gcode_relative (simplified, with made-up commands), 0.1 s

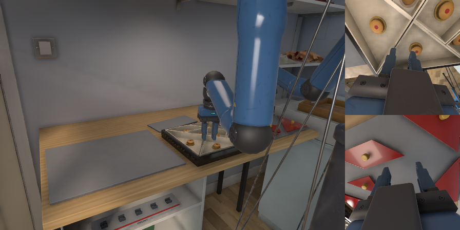R 601 -256 71, 11 3 -99, 10 -99 -2, 58. L 326 179 67, 0 0 -100, -15 -99 0, 30. Base. Camera -404 554 438, 90 -27 -33, -28 -96 3

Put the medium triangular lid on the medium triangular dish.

T1 G91 G1 X19.0 Y-17.6 Z-1.1 A0.1 B-2.1 C1.8 S30.7
T2 G91 G1 X2.8 Y25.9 Z0.1 A-0.1 B0.0 C0.0 S70.4
